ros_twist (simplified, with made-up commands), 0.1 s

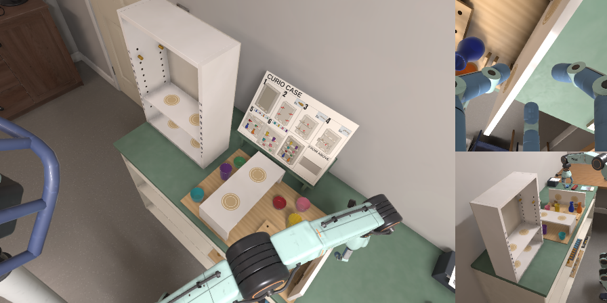R 502 -353 223, -1 0 -100, -17 -99 0, 50, tips 0 -33 147, 28 16 147, -29 17 147. Base. Camera 73 -134 1071, 51 26 -82, 53 -85 7

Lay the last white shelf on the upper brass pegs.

twist: {linear: {x: 0.005, y: -0.002, z: -0.013}, angular: {x: 0.00, y: 0.00, z: 0.00}}
gripper: {position: 0.051}
thumb: {thumb_x: 0.000, thumb_y: 0.000, thumb_z: 0.000}
index: {index_x: 0.000, index_y: 0.000, index_z: 0.000}
middle: {middle_x: 0.000, middle_y: 0.000, middle_z: 0.000}
cmd_vel: {linear: {x: 0.000, y: 0.000}, angular: {z: 0.00}}
